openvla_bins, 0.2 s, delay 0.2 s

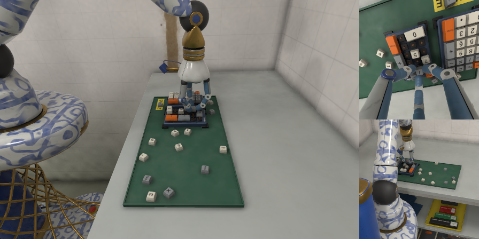R 42 -43 655, 2 85 53, 72 -39 58, 16, tips 0 -17 147, 14 8 147, -14 7 147. Base. Camera 372, -3 -84 -54

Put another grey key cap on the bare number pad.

128 127 127 128 128 128 41 128 128 128 129 129 128 127 129 128 128 128 128
